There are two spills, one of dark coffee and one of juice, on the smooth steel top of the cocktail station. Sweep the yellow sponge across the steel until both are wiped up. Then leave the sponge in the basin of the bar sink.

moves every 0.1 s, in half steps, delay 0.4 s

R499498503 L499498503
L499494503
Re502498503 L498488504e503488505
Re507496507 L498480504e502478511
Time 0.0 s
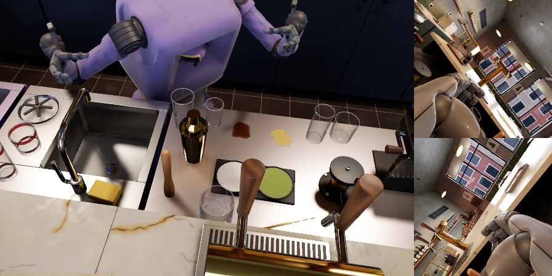C551 R409680462591485463464510407082t517489604i526592607m507592607e375752537 L565679498412489453453499588083t517511604i526408607m507408607e593748579

R499498503e510494512 L499472506e499468513
Re514492515 L499468506e496464512
R501500502e517490518 L499464503e496460512
Re518486520 L499460503499500498500e495456511
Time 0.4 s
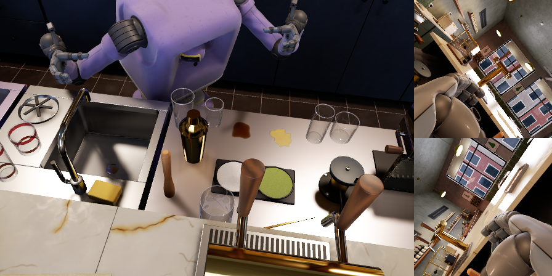C551 R409680462591485463464510407082t517489604i526592607m507592607e376752538 L565678498412489453453499588083t517511604i526408607m507408607e593747580

R499498503e520486520 L499458503e493454512
Re522484519 L499458503e493452512
Re521484517 L500460500e494456509
R499496503e518484517 L502464499e494460509
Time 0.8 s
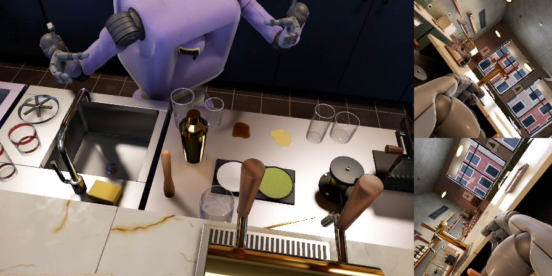C551 R409681462591485463464510407082t517489604i526592607m507592607e379750541 L564670499412489453453499588083t517511604i526408607m507408607e593739582

Re516486513 L501470502e496466508
R499496503e512488511 L501476502e497472507
Re510492508 L501482502501500502500e498480504
R499496503 L500490500e498488501
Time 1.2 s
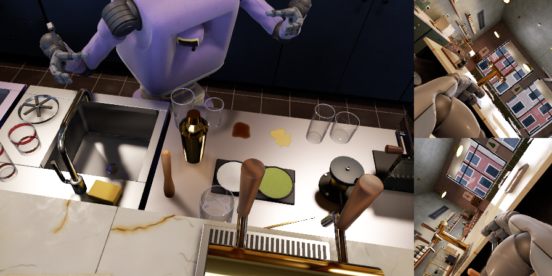C551 R409681462591485462464510407082t517489604i526592607m507592607e383747545 L564662498412490453453499588083t517511604i526408607m507408607e592729584

hold
hold
hold
hold
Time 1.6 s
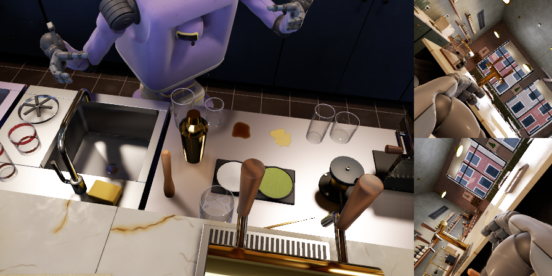C551 R409680462591485462464510407082t517489604i526592607m507592607e386744548 L565658498412489453453499588083t517511604i526408607m507408607e591722586

R500492500497500502500
R501488494493502507500t500501500
R501480487487506513500t500505502i500496501m500498501
R505474482482508519500t501500500i500499500m500499500
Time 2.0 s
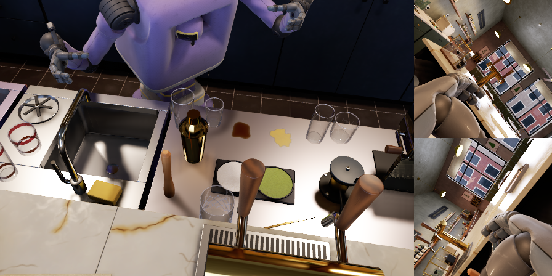C551 R409680462591485462464510407082t517489604i526592607m507592607e386744548 L565658498412489453453499588083t517511604i526408607m507408607e591722586

R507468478478508524500t500501500i500498500m500498500
R508466476476510525500t500499500
R510466475474512526500
R511468473475512528500
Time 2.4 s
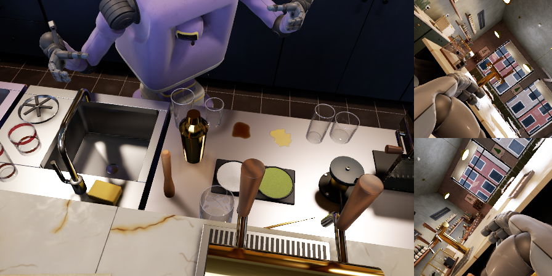C551 R409679460591488461461503408082t517491605i526591607m507591607e385743545 L565658498412489453453499588083t517511604i526408607m507408607e591722586

R514470474477510527500
R517472475477512527500
R520474475475512528500
R521476474475512528500
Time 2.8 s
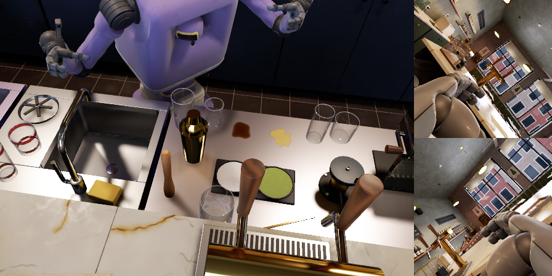C551 R412672454589500455456477413082t517491605i526589607m507589607e382741537 L565658498412489453453499588083t517511604i526408607m507408607e591722586

R521478474477514527500
R524480475479516526500
R528482477479516526500
R530486476479518526500
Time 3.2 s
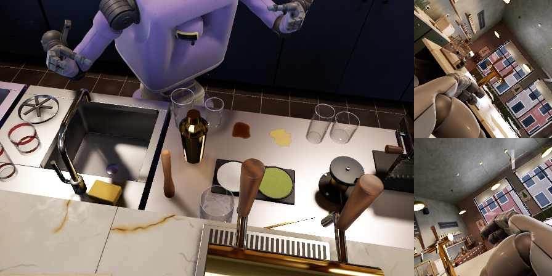C551 R415667447584510447457453423082t517491605i526589607m507589607e378738529 L565658498412489453453499588083t517511604i526408607m507408607e591722586

R531488475480520525500
R532490476482520526500
R532492476484522527500
R534496475486524526500
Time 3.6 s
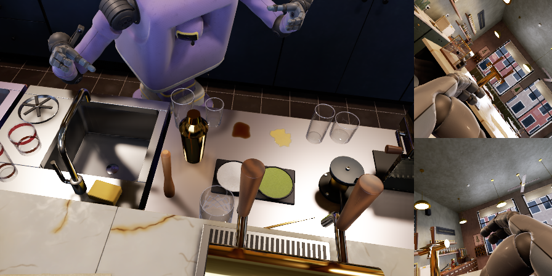C551 R421663441575516436460434437082t517491605i526589607m507589607e378736521 L564658498412489453453499588083t517511604i526408607m507408607e591722586

R537502476490526525500
R535506477492528524500
R534510475495528525500
R533518474499530524500e524494460
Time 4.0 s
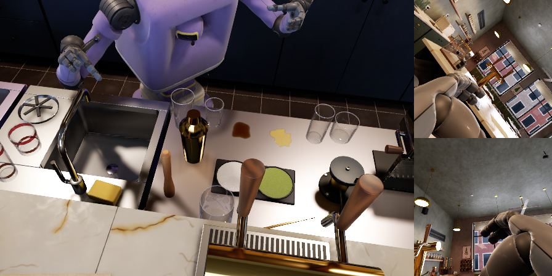C551 R427662434560521423466419452082t517491605i526589607m507589607e381735512 L564658498412489453453499588083t517511604i526408607m507408607e591722586

R530524473501530523500
R527530475504530521500
R524536475509530521500
R522542476513530520500
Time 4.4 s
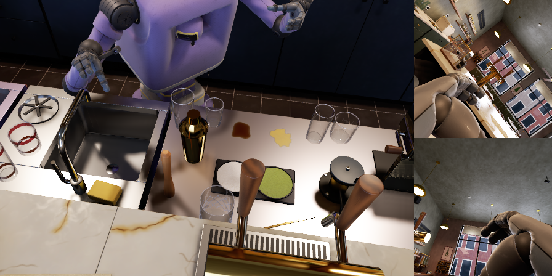C551 R435665428538527412474411462082t517491605i526589607m507589607e386735503 L565658498412489453453499588083t517511604i526408607m507408607e591722586

R520548475515528519500
R515550476518528517500e533500474
R513554477522526515500e535498473
R510554479525524512500e537500476
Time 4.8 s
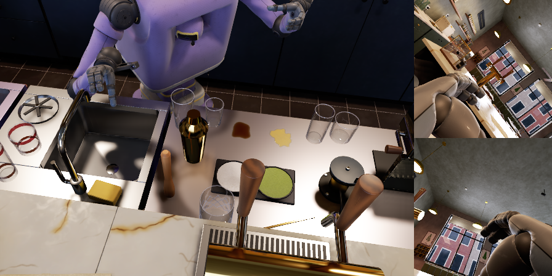C551 R440673422513535407480409463082t517491605i526589607m507589607e392735496 L565658498412489453453499588083t517511604i526408607m507408607e591722586

R507556481528524510500e540502481
R502556482530522509500
R499556484532518508500
R496558483535516506500
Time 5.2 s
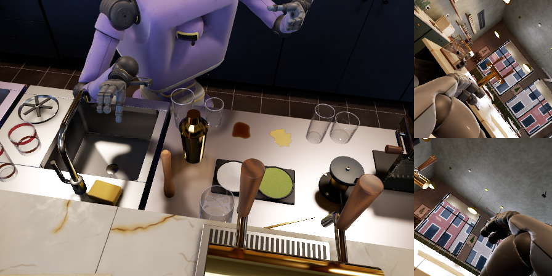C551 R443684417492546412482412455082t517491605i526589607m507589607e399735491 L565658498412489453453499588083t517511604i526408607m507408607e591722586

R493556483535514506500
R492556484537512505500
R487554484535510503500
R486554485536508500500e516494487
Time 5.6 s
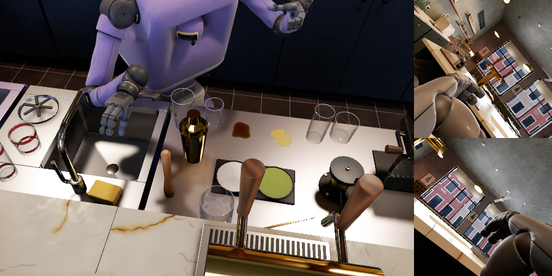C551 R443697413475563427480423440082t517491605i526589607m507589607e407735488 L565658498412489453453499588083t517511604i526408607m507408607e591722586

R483554485536508500500e513492487
R482554483536506500500
R480554484538504499500
R478552485537502497500
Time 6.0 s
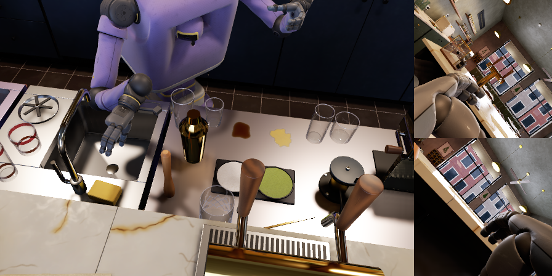C551 R441712409466581452475443422082t517491605i526589607m507589607e413735486 L565658498412489453453499588083t517511604i526408607m507408607e591722586

R478548485534502497500
R482544488529502497500
R487530492522500497500
R491518494513500498500
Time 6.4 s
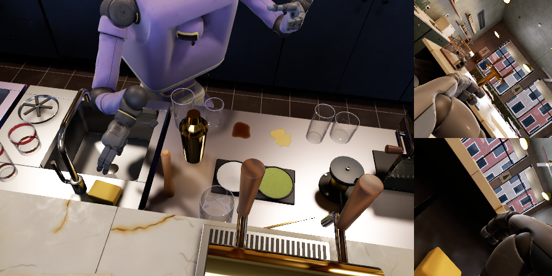C551 R437725406465591478471467410082t517491605i526589607m507589607e415734483 L565658498412489453453499588083t517511604i526408607m507408607e591722586

R494506499
R498500501503500501500
R499496503
hold
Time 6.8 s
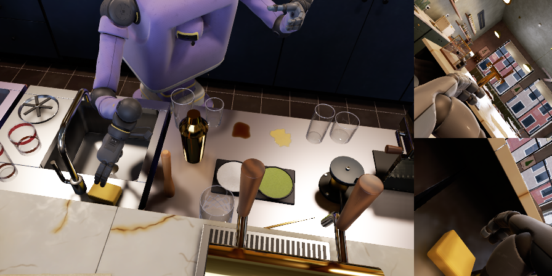C551 R434733404467594495470485406082t517491605i526589607m507589607e417733481 L565658498412489453453499588083t517511604i526408607m507408607e591722586

hold
hold
R499494503
hold
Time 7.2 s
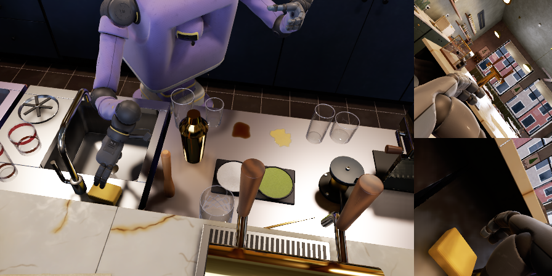C551 R433734404466594499470488405082t517491605i526589607m507589607e417732481 L565658498412489453453499588083t517511604i526408607m507408607e591722586

R499494503
hold
hold
hold
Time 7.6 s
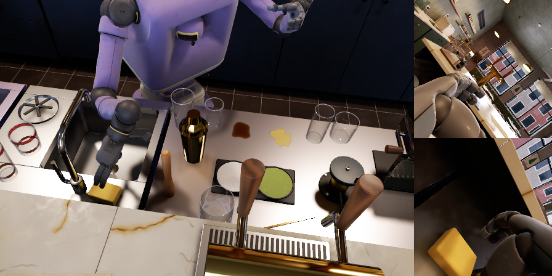C551 R433734404466594499470488405082t517491605i526589607m507589607e417732481 L565658498412489453453499588083t517511604i526408607m507408607e591722586

R495506496
R490518485
R484534475t500505501i500497500m500499500
R479544468t500503501i500496500m500496500
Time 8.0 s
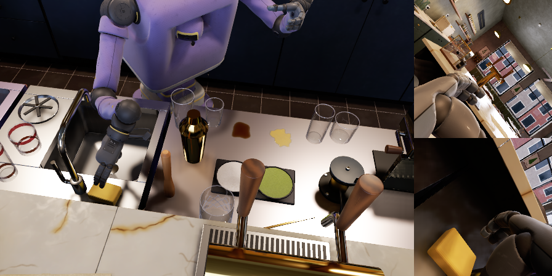C551 R433734404466594499470488405082t517491605i526589607m507589607e417732481 L565658498412489453453499588083t517511604i526408607m507408607e591722586

R482548473t500508502i500494500
R489544483t500517503i500487501m500493501
R496538493t500503500i500498500m500499500
R499528498t500512501i500491500m500496500
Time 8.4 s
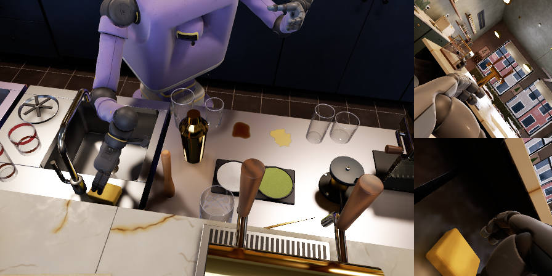C551 R430739400466594499470488405080t517493605i526589607m507589607e417732481 L565658498412489453453499588083t517511604i526408607m507408607e591722586

R500512500t500494498i500501499m500501499
Rt500503501i500493500m500497500
R499496503t500493498i500502499m500502499
Rt500499499i500495500m500495500
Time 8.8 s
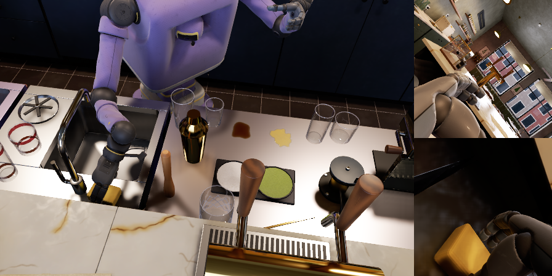C551 R428749396466594499470488405063t517503607i526582607m507582607e416734482 L565658498412489453453499588083t517511604i526408607m507408607e591722586

Rt500503498
Rt500507499i500495500m500495500
Rt500508499i500495500m500495500
Rt500504500i500495500m500495500
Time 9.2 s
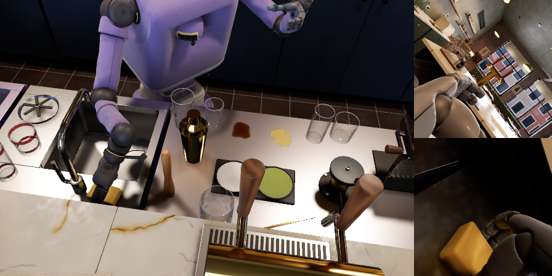C551 R428750396466594498470488405062t517502607i526580607m507580607e416734483 L565658498412489453453499588083t517511604i526408607m507408607e591722586

Rt500504500i500495500m500495500
Rt500505500m500498500
Rt501520498i500488498m500494499
Rt502533493i500479495m500489498
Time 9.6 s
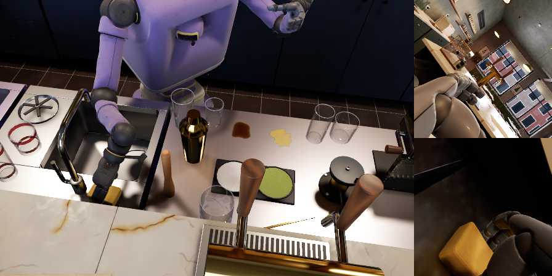C551 R428750396466594498470488405053t517506606i526575607m507575607e416734483 L565658498412489453453499588083t517511604i526408607m507408607e591722586

Rt502535491i500475494m500486498
Rt502525493i500480495m500489498
Rt501513497i500486497m500493499
Rt500505499i500491498m500495500
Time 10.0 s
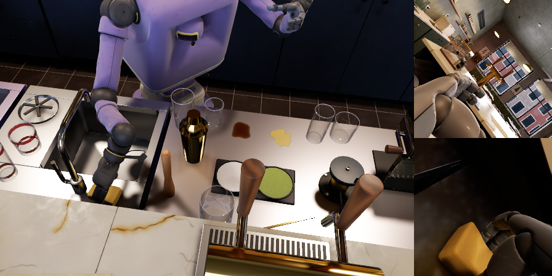C551 R428750396466594498470488405043t517513606i526571606m507571606e416734483 L565658498412489453453499588083t517511604i526408607m507408607e591722586

Rt500503500i500493499m500496500
Rt500502500i500495500m500497500
Rt500502500i500496500m500498500
Rt501503500i500496500
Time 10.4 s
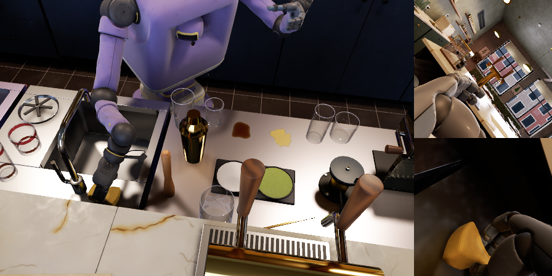C551 R428750396466594498470488405020t517526604i526562605m507562605e416734483 L565658498412489453453499588083t517511604i526408607m507408607e591722586

Rt501503500i500497500m500498500
hold
Rt500504499
R499496503t500504499i500497499
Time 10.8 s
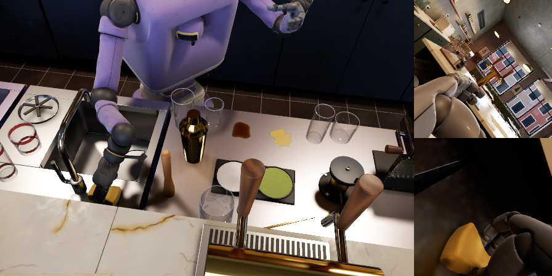C551 R428750396466594498470488405028t516519606i526563607m507563607e416734483 L565658498412489453453499588083t517511604i526408607m507408607e591722586

R501486504
R504470507497500499500
R513446513493494497500m500498499
R526426521489486498500e489492495
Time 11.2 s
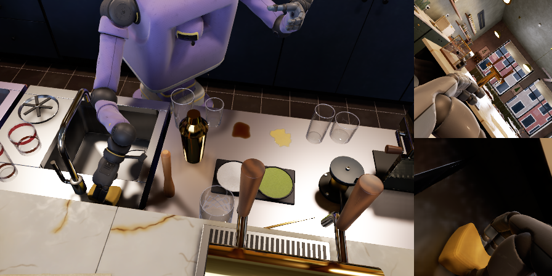C551 R428750396466594498470488405032t516516606i526564607m507564607e416734483 L565658498412489453453499588083t517511604i526408607m507408607e591722586

R538418532485478495500
R547418539481474493500t501506500
R549418542478472495500i500497500
R552418543478470495500m500497500
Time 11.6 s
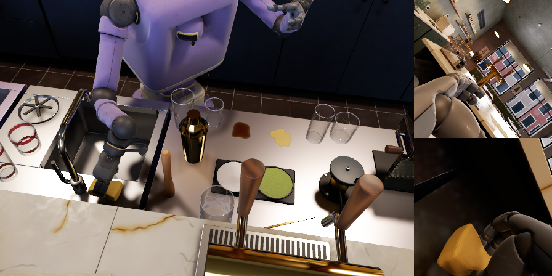C551 R431742397468594494473485405034t516515606i526564607m507564607e416734483 L565658498412489453453499588083t517511604i526408607m507408607e591722586

R552418543478470493500
R552416543480470492500t500506499
R556418542483470492500
R560418544485470491500
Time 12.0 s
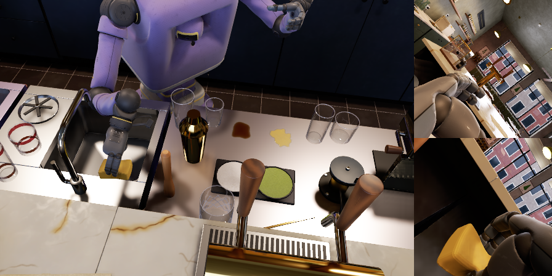C551 R441725404474593475491471405035t516514606i526565607m507565607e413734484 L565658498412489453453499588083t517511604i526408607m507408607e591722586

R562422543488472489500
R565424544492472488500
R567426544497472488500
R569428543500474488500
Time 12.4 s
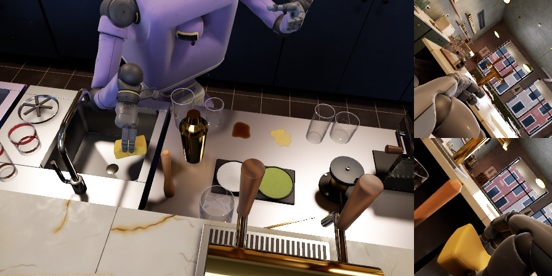C551 R453708413487589457510458410035t516514606i526565607m507565607e415733483 L565658498412489453453499588083t517511604i526408607m507408607e591722586

R571432542504474488500
R573434543507474488500
R576438543510476489500
R580444548512478490500
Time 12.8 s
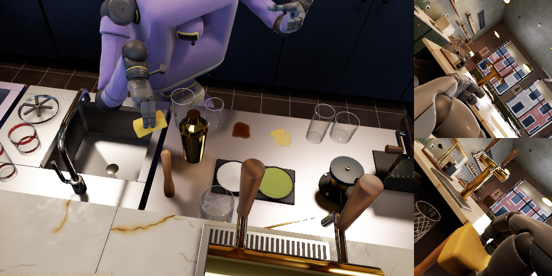C551 R468692421504588452524453415035t516514606i526565607m507565607e423729477 L565658498412489453453499588083t517511604i526408607m507408607e591722586

R581454554513480494500
R582464563511482498500e545450485
R581480569509486503500e494432468
R577494574509490511500e469414460
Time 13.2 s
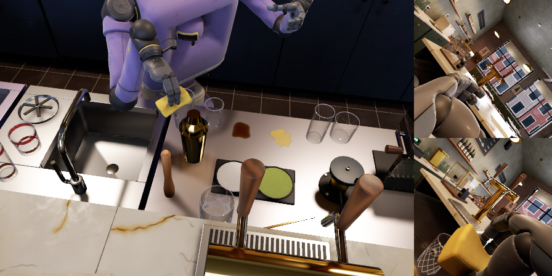C551 R485679430520589459535455418035t516514606i526565607m507565607e438720471 L565658498412489453453499588083t517511604i526408607m507408607e591722586

R569510576508494516500e475404466
R566520579505496518500e491400475
R559530576504500521500e507400486
R557536575504502524500e525398498
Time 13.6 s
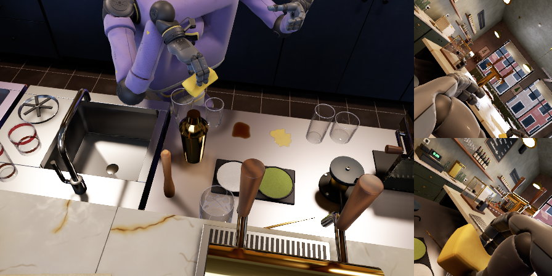C551 R503673444523592469545461420035t516514606i526565607m507565607e447708466 L565658498412489453453499588083t517511604i526408607m507408607e591722586

R553542577503504527500e543400510 L499496503
R553548580501506531500e563406523
R549548575500506529500e572420534
R546544570499506527500e574436540
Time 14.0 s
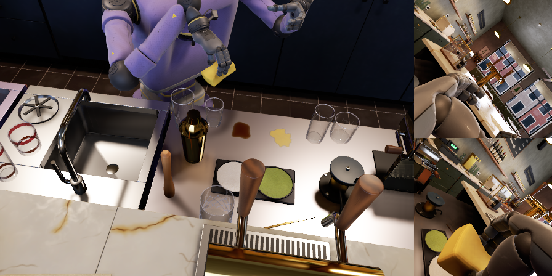C551 R517678460510596472551471419035t516514606i526565607m507565607e445686461 L565658498412489453453499588083t517511604i526408607m507408607e591722586

R532532553499504520500e561454539
R520520537500502512500e540470529
R508508519502502506500e517480515
hold
